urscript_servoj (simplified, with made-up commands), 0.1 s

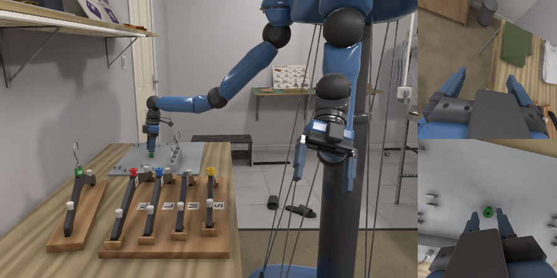R joints 34 38 52 5 -84 -38, 584 -532 55, 14 1 -99, 7 -100 0, 41. L joints 52 0 140 0 -100 25, 335 539 258, 40 50 -77, 91 -31 27, 94. Torso joints 710. Base. Camera 731 1122 528, -25 -93 -25, -96 26 -2
right: servoj([0.5935, 0.6628, 0.9159, 0.0885, -1.4667, -0.6681])
right: rq_move(144)
left: servoj([0.9019, -0.0058, 2.4444, -0.0013, -1.7411, 0.4308])
left: rq_move(0)
set_torso([0.710])
set_base([0.000, 0.000, 0.0000])

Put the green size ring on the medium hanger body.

right: servoj([0.5934, 0.6696, 0.8569, 0.0891, -1.4127, -0.6725])
